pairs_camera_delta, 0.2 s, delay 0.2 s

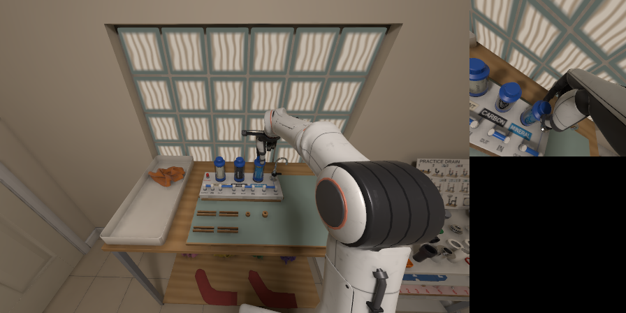R 130 6 842, 0 81 59, 2 -59 81, 17, tips 15 39 177, 26 92 179, 9 63 100, -14 58 89, -30 58 80. Base. Camera 697, 0 -81 -58

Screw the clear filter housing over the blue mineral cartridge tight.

position x=-1 y=+0 z=+0 rotation rx=-0.1 ry=+0.1 rz=+0.0 grip=+6 thumb thumb_x=+6 thumb_y=-5 thumb_z=+0 index index_x=-5 index_y=+5 index_z=+0 middle middle_x=+0 middle_y=+0 middle_z=+0 ring ring_x=+0 ring_y=+0 ring_z=-1 little little_x=+0 little_y=+0 little_z=+0 | base forward=+0 left=+0 turn_left=+0.0
